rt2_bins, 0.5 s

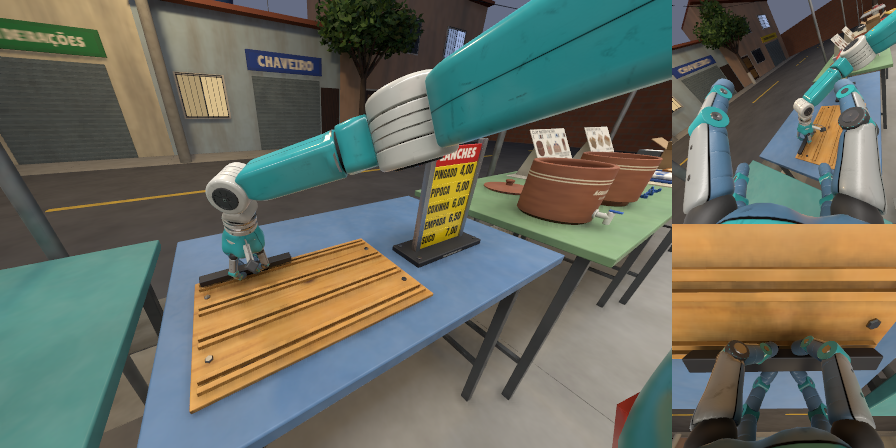R 612 -145 25, 29 -4 -96, 77 60 21, 24, tips 0 -18 122, 20 0 123, 0 19 122, -19 0 121. L 415 177 395, 46 -88 -7, -82 -46 33, 126, tips 0 73 123, 73 0 123, 0 -73 123, -73 0 123. Base. Head -37 25. Camera 151 -55 338, 73 -54 -43, -60 -80 0

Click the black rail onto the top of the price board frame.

0 118 110 204 128 128 128 237 128 128 128 128 128 128 128 128 128 128 128 128 128 128 128 128 128 128 0 128 128 128 128 128 128 128 128 128 128 128 128 128 128 128 128 128
